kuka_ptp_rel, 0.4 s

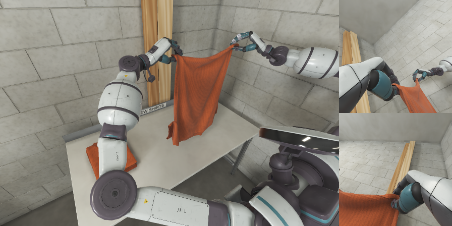R joints 38 130 11 111 113 15 30, 697 -278 765, 77 52 -37, 39 8 92, 0, tips 22 48 153, 30 67 154, 6 65 153. L joints 154 55 -93 87 10 43 113, 700 126 766, 16 -89 -42, -7 41 -91, 0, tips 24 -50 152, 29 -70 156, 6 -65 153. Torso joints 389. Base. Camera 86 571 1004, 66 -44 -61, -54 -84 2

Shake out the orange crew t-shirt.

R: PTP_REL {A1 -0.23, A2 -3.69, A3 1.79, A4 -1.03, A5 -5.05, A6 -3.20, A7 2.31}
R: SET_thumb({thumb_x 1.0, thumb_y 4.6, thumb_z -2.2})
R: SET_index({index_x -0.5, index_y -3.5, index_z -1.2})
R: SET_middle({middle_x 0.3, middle_y -1.4, middle_z -1.1})
